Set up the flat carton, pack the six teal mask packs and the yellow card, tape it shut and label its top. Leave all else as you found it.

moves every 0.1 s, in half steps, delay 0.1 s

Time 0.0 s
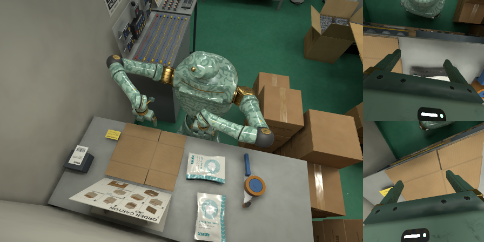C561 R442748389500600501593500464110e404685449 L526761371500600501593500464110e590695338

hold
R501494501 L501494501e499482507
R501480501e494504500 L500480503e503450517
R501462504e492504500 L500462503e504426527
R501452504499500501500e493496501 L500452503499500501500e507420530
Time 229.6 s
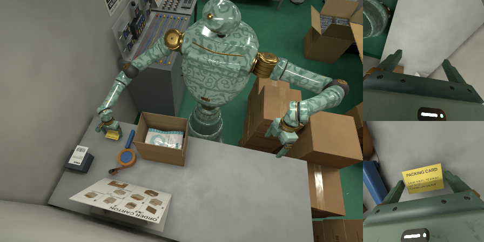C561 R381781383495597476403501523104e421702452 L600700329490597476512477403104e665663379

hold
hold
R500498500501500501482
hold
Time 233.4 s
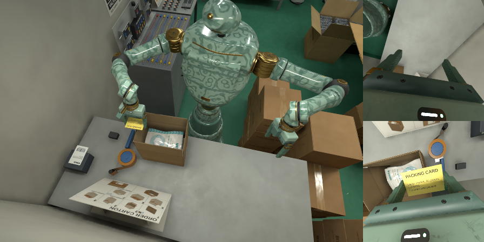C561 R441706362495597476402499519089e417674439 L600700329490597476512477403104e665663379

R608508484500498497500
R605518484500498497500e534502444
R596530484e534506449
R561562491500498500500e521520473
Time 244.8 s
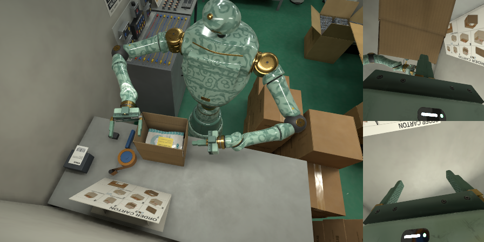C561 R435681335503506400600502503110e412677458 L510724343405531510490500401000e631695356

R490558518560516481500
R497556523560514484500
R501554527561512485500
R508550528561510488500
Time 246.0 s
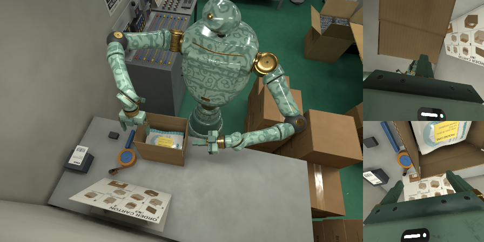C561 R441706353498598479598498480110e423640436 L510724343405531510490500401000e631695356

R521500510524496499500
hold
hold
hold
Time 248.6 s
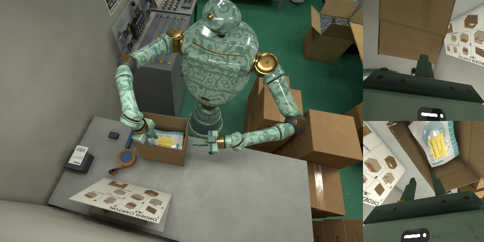C561 R462710339528596490538499592040e433658416 L510724343405531510490500401000e631695356

R513532490487470496500
R504556496
R500564497e501530499
R500558497500500500460e504524496
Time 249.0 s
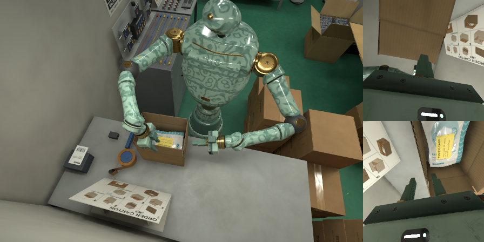C561 R465717337533594489516506599040e434665414 L510724343405531510490500401000e631695356

R501534499
hold
hold
hold
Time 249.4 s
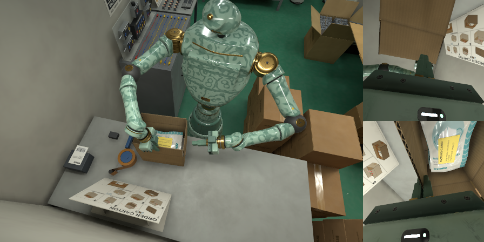C561 R466725336533594489516506599003e435668413 L510724343405531510490500401000e631695356

hold
R499498499501500501500
R497498494510500499500
R497498491520500497500
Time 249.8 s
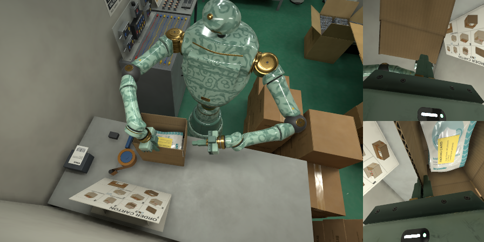C561 R465725336533594490516505599003e435668413 L510724343405531510490500401000e631695356

R499498487525500497500
R500498486525500497500
R500500489523500497500
R501500496516500499500
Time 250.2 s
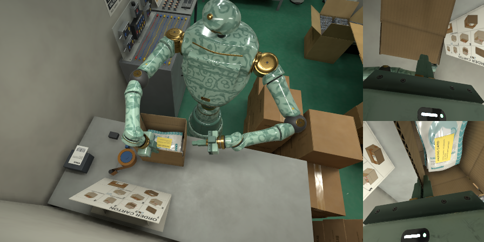C561 R465725334536593505516489598003e448669403 L510724343405531510490500401000e631695356

R503500503508500500500
hold
hold
hold
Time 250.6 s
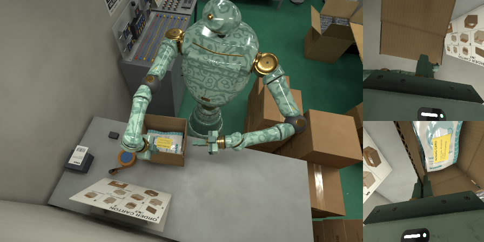C561 R465725332537592511515483597003e460670397 L510724343405531510490500401000e631695356

hold
hold
hold
hold
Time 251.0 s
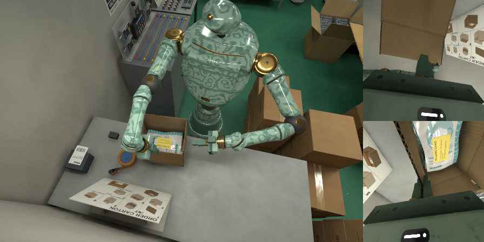C561 R465725332537592511516483597003e460670397 L510724343405531510490500401000e631695356

hold
R500500506499500501500
R501500510494502503500e433504529
R501500513491502503500e429508536
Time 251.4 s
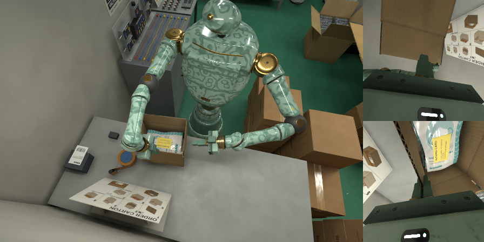C561 R465725333536593508516485598003e453670400 L510724343405531510490500401000e631695356

R501498513491500503537e446510533
R501498510494498503500
R501498504497500500500
hold
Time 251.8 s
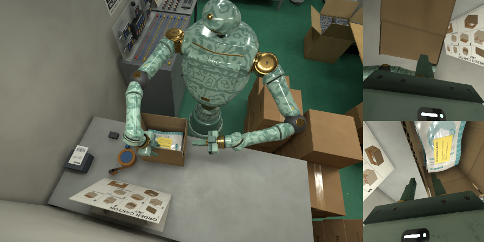C561 R465725335534594504516490598040e446671405 L510724343405531510490500401000e631695356

R501498501
R501488501
R501478501497500500500
R500480500
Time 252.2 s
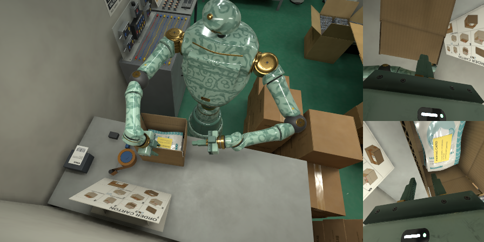C561 R465724335535594503516491598040e445671405 L510724343405531510490500401000e631695356

hold
hold
R501500501
hold
hold
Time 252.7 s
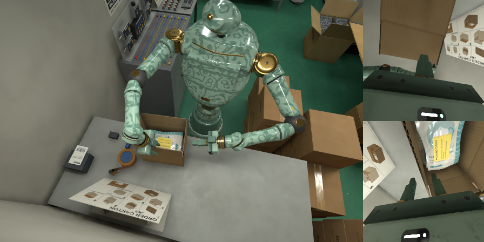C561 R465722335535594502517492598040e444670406 L510724343405531510490500401000e631695356

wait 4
R500498503
hold
hold
R500498500
R500476500499500501500
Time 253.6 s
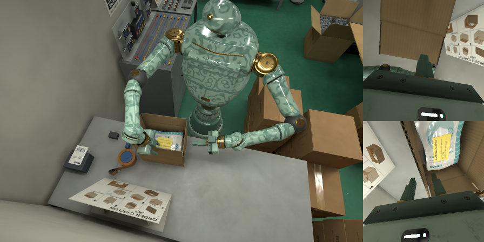C561 R465722335535594502517492598040e444670406 L510724343405531510490500401000e631695356

R500436497496500501500
R494426503500512503500
R486452514508534509500
R476482524515552513500
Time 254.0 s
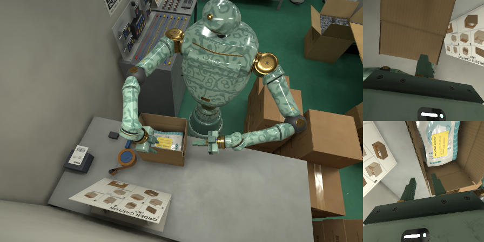C561 R465712335534594500520493598040e443665407 L510724343405531510490500401000e631695356

R470490527517558514500
R469490528515558513500e473466529
R469490531513558513500
R467492532510560513500
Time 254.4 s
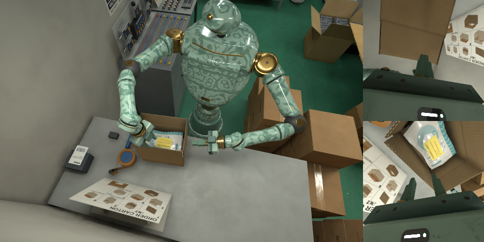C561 R459709340524597499557487581040e437659412 L510724343405531510490500401000e631695356

R464494532510560513500
R466494531510560513500
R466492531508558511500
R467492529506558511500
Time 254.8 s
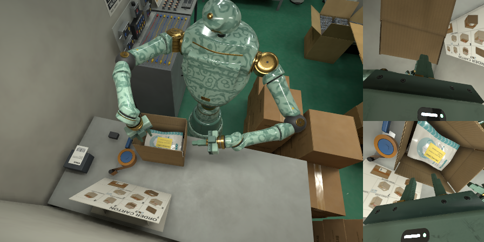C561 R452708346514599498587489548040e431653419 L510724343405531510490500401000e631695356

R467492529504560513500
R470494527501562513500
R473494524500560511500
R479494518500546508500
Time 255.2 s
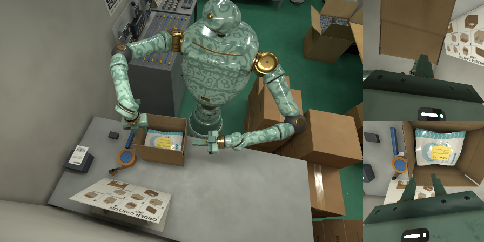C561 R444707353503600496600498501040e427646426 L510724343405531510490500401000e631695356

R490496510500524506500
hold
hold
hold
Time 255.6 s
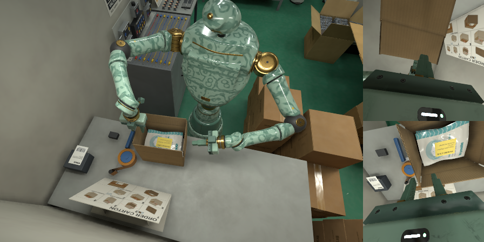C561 R442706354499600496599501485040e427645427 L510724343405531510490500401000e631695356

R501498501501498499540
R501498501500500500540
R500498500500500500540
R500500500500500500530
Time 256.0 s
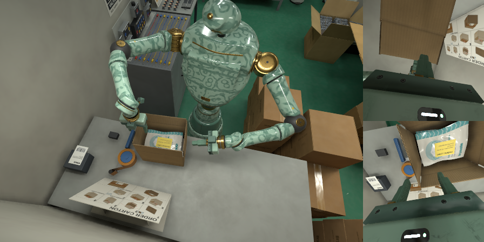C561 R442706354499600496599501485080e427645427 L510724343405531510490500401000e631695356

hold
hold
R501518501e501500499 L491500503
R506552500 L476502507500498500500
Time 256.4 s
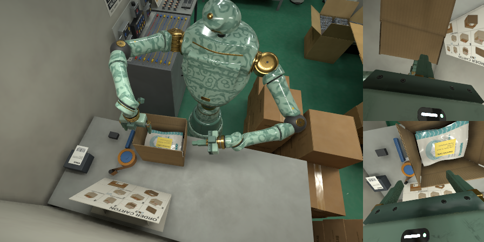C561 R442706354499600496599500485110e427645427 L510724343405531510490500401000e631695356

R514572497 L460504511
R524572496 L452502511500496500500
R533550496 L452502511
R538524496 L458502508
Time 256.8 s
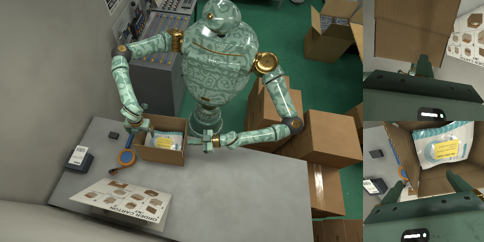C561 R445719354499600497599501485110e427650424 L503725345405531508491500400000e625693353

R533506496 L470502507
R518500499 L484500504
R506498500
hold
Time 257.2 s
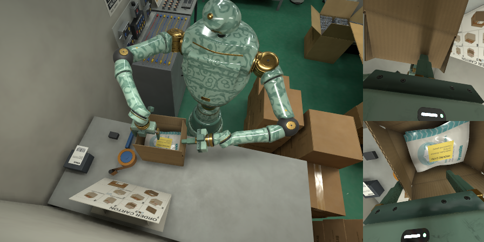C561 R451722353498600496599501485110e429651422 L496725346405531507492500400000e618691350

hold
hold
hold
R523504497 L480504505
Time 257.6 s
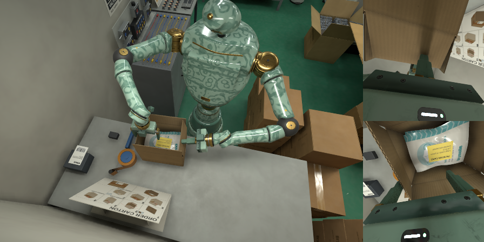C561 R451722353499600496599501485110e429651422 L496725346405531507492500400000e618691350

R542510495 L462512507
R550520493 L452526508
R545526495 L453538507
R542536495 L462550507
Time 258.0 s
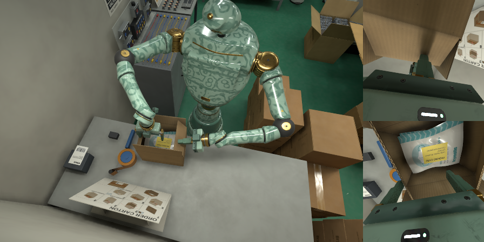C561 R458725352498600496599501485110e432652418 L489729347405531507492500400000e610693349

R541544493 L473554504
R534550495 L486542503
R525554497 L496526501
R516550499 L501514499
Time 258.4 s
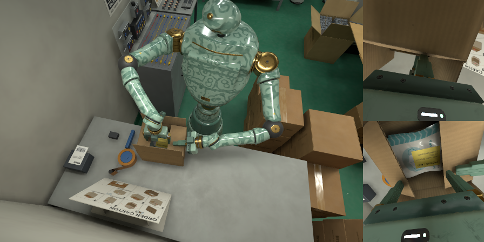C561 R465733351498600497599501485110e435656414 L484737348405531508492500400000e606702352

R508542500 L501508499
R504526501
hold
hold
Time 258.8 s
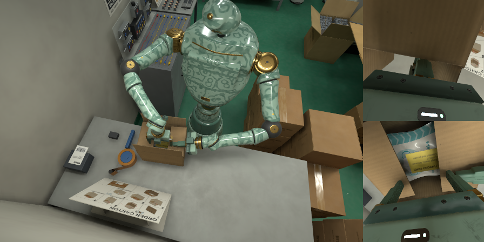C561 R466741351498600496599501485110e436661413 L484739348405531508492500400000e606703353

hold
L540480509500500506510
L576462520500502508517
R501504501500500500500 L592456533500502511500
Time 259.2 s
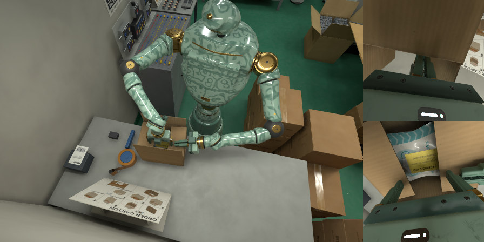C561 R467741351499600496599500485110e436661413 L489736349405529508492500400017e609703353

L582464546501504513511
L569470559503504514500
L559472566503506514511
L542472574501506516500
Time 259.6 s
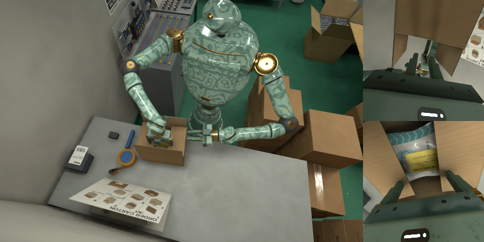C561 R467741351499600496599500485110e436661413 L506729359403521510490500400039e628704359

L523472578501506518507
L502474571501504518500
L487480555501504513500
L469488534501504507500
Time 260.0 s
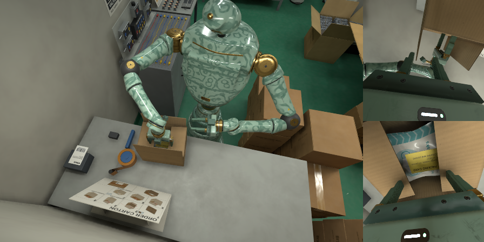C561 R467741351499600496599500485110e436661413 L509724373401509513487500401046e635709367

L453494518501502504496
L446498511
L449498508500500500460e438462446
L469500505499500499460e458468463
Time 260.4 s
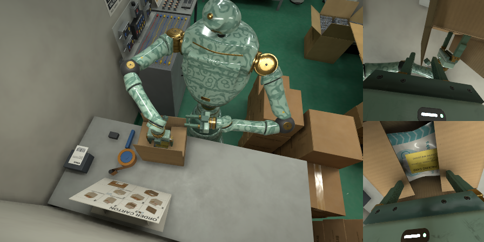C561 R467741351499600496599500485110e436661413 L500723377401506514486500401028e626709362

L489502500500500497488
L499502496504500499500
L497502491509500497500
L496502482526500495500
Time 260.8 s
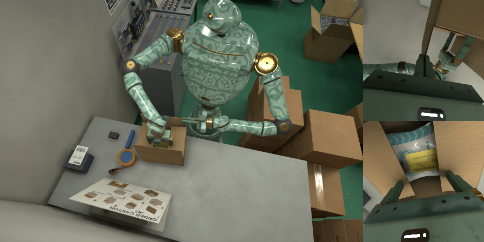C561 R467741351499600496599501486110e436661413 L497723377401506515485503401003e621706358

L496504470544498493500
L495510463557498492500
L493514459561498491500
L493518459564498491500
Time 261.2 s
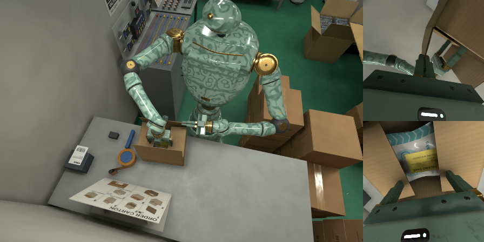C561 R467741351499600496599501486110e436661413 L496724372402507518486534407003e622713363

L493522462567498491500
L493528465567498491500
L493530467567498491500
L495534472567498491500
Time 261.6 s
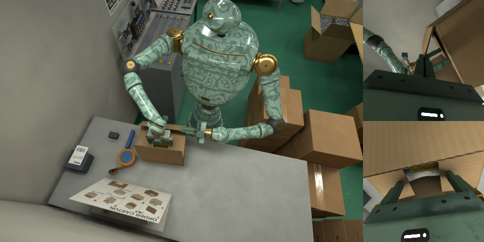C561 R467741351499600496599501485110e436661413 L495728365402505520489574433003e620717366

L496534476558498491519
L496524482518496490500
L497510486476496490522
L499500484449496488500
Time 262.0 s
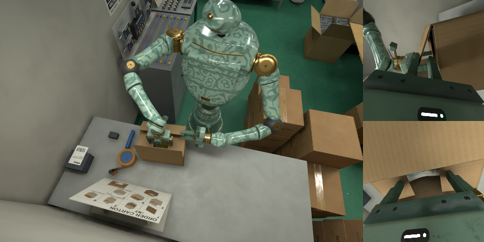C561 R467741351499600496599501485110e436661413 L494733361402506521496589454036e617719367

L500496480438496488515
L500496477435494488500
L500496477434494487500
L499496482434496487500
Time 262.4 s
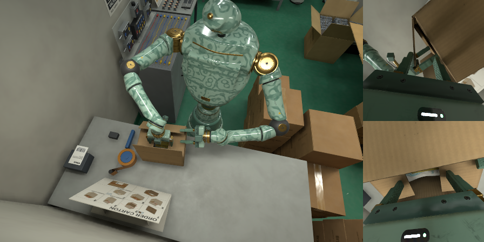C561 R467741351499600496599501485110e436661413 L494733358403521512503561421053e618707358

L496500484434496487500
L490510490436494487500
L483520494441494485497
L477526503448496487500
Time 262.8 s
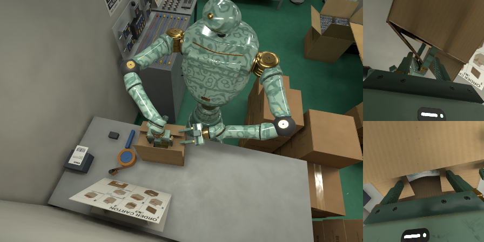C561 R467741351499600496599501485110e436661413 L493732356405530498508519402053e608681345

L476524513458496488470
L480522528470498490500
L488518540483498494479
L494518540503500500500e473514504
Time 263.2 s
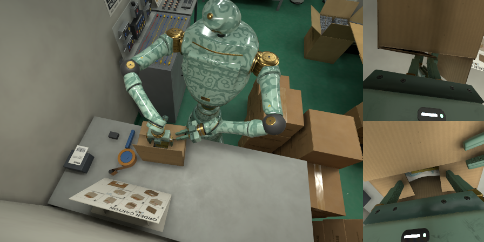C561 R467741351499600496599501485110e436661413 L488736359407534488510492401006e594674344

L498518535518500502500e494522503
L500512520516500502500
hold
L501512504
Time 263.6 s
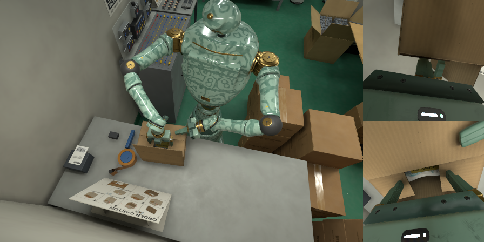C561 R467741351499600496599501485110e436661413 L487737365406532490510499401000e592677344

hold
R500496500499500499463
R496458496496500493500
R492418491493500484460 L501514501
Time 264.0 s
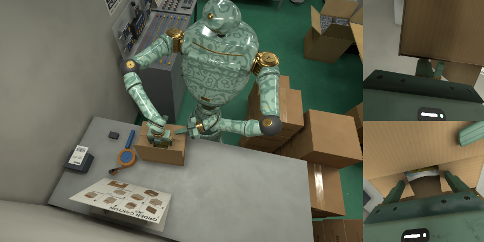C561 R467740351500600495599500486087e436661413 L487737365406532490510499401000e592678344

R493396487487500476460
R500396480483502469460e467472538
R507410462479504462467e474490534
R510430442478506457500e484514518 L504514501
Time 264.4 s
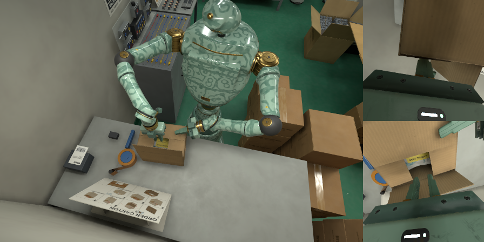C561 R467719347518597485597480486008e430655420 L487737365406532490510499401000e592678344

R511458419481504460500e507534485
R515484407483504469500e529538461
R523524427489502483500e533540459
R526554461e524540471
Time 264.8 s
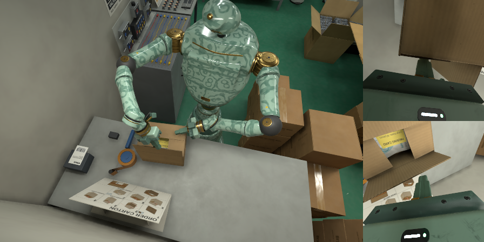C561 R469712331541587472588454487000e431659418 L487737365406532490510499401000e592678344

R516552504e499526499
R505528534e477504522
R501510544
R507508541
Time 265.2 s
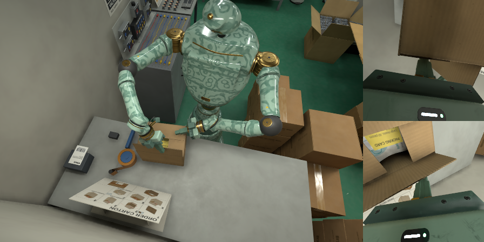C561 R472720333541586471588454488000e431664417 L487737365406532490510499401000e592678344

R511516540
R512522541
R512534544
R511544540
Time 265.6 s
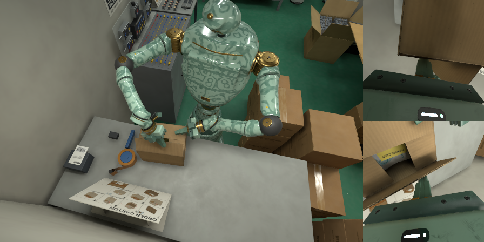C561 R474722340541586470588454488000e426664423 L487737365406532490510499401000e592678344

R507552533
R504558527
R501562521
R500558511
